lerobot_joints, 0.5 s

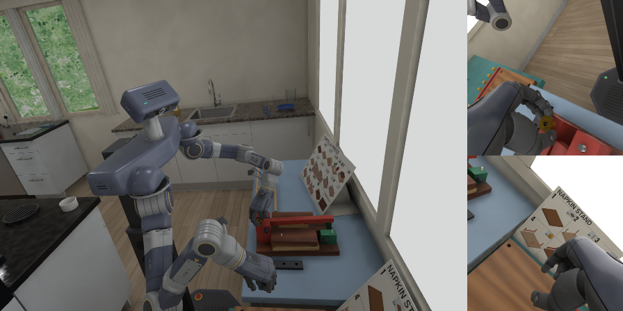R joints 73 45 -41 115 55 -105 -6, 415 -359 242, 0 0 -100, 99 17 0, 18, tips 15 24 125, 16 69 125, 7 44 74, -10 40 66, -22 39 59. L joints 34 65 -82 92 99 -83 -67, 380 36 139, 0 0 -100, 53 85 0, 19, tips 15 -32 124, 24 -65 125, 6 -66 125, -10 -41 57, -21 -41 52. Torso joints 658. Base. Camera 487 -846 887, -18 88 -43, 98 13 -13
{"right_j1.pos": 73.0, "right_j2.pos": 45.3, "right_j3.pos": -41.0, "right_j4.pos": 115.2, "right_j5.pos": 54.6, "right_j6.pos": -104.9, "right_j7.pos": -6.3, "right_grip.pos": 19, "right_thumb_x.pos": 15.0, "right_thumb_y.pos": 23.6, "right_thumb_z.pos": 124.8, "right_index_x.pos": 15.6, "right_index_y.pos": 69.1, "right_index_z.pos": 125.4, "right_middle_x.pos": 6.6, "right_middle_y.pos": 43.7, "right_middle_z.pos": 73.8, "right_ring_x.pos": -9.9, "right_ring_y.pos": 40.0, "right_ring_z.pos": 65.7, "right_little_x.pos": -21.6, "right_little_y.pos": 39.1, "right_little_z.pos": 59.0, "left_j1.pos": 33.7, "left_j2.pos": 64.7, "left_j3.pos": -82.1, "left_j4.pos": 92.0, "left_j5.pos": 98.5, "left_j6.pos": -83.2, "left_j7.pos": -66.9, "left_grip.pos": 19, "left_thumb_x.pos": 14.6, "left_thumb_y.pos": -32.2, "left_thumb_z.pos": 123.9, "left_index_x.pos": 24.1, "left_index_y.pos": -65.1, "left_index_z.pos": 125.1, "left_middle_x.pos": 6.3, "left_middle_y.pos": -66.3, "left_middle_z.pos": 125.0, "left_ring_x.pos": -9.6, "left_ring_y.pos": -41.2, "left_ring_z.pos": 56.9, "left_little_x.pos": -21.5, "left_little_y.pos": -41.0, "left_little_z.pos": 51.7, "t1.pos": 658.0, "forward.pos": 0.0, "left.pos": 0.0, "turn_left.pos": 0.0}

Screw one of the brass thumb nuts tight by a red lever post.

{"right_j1.pos": 73.1, "right_j2.pos": 45.2, "right_j3.pos": -41.0, "right_j4.pos": 115.4, "right_j5.pos": 54.6, "right_j6.pos": -105.0, "right_j7.pos": -6.3, "right_grip.pos": 18, "right_thumb_x.pos": 15.2, "right_thumb_y.pos": 22.8, "right_thumb_z.pos": 124.8, "right_index_x.pos": 15.5, "right_index_y.pos": 69.0, "right_index_z.pos": 125.4, "right_middle_x.pos": 6.5, "right_middle_y.pos": 43.9, "right_middle_z.pos": 73.9, "right_ring_x.pos": -9.9, "right_ring_y.pos": 39.9, "right_ring_z.pos": 65.7, "right_little_x.pos": -21.4, "right_little_y.pos": 39.1, "right_little_z.pos": 59.0, "left_j1.pos": 16.6, "left_j2.pos": 70.7, "left_j3.pos": -81.8, "left_j4.pos": 75.8, "left_j5.pos": 104.9, "left_j6.pos": -103.4, "left_j7.pos": -103.9, "left_grip.pos": 23, "left_thumb_x.pos": 14.8, "left_thumb_y.pos": -30.9, "left_thumb_z.pos": 123.9, "left_index_x.pos": 24.1, "left_index_y.pos": -67.1, "left_index_z.pos": 125.1, "left_middle_x.pos": 6.3, "left_middle_y.pos": -68.1, "left_middle_z.pos": 124.9, "left_ring_x.pos": -9.7, "left_ring_y.pos": -40.9, "left_ring_z.pos": 57.2, "left_little_x.pos": -21.4, "left_little_y.pos": -41.2, "left_little_z.pos": 52.5, "t1.pos": 658.4, "forward.pos": 0.0, "left.pos": 0.0, "turn_left.pos": 0.0}
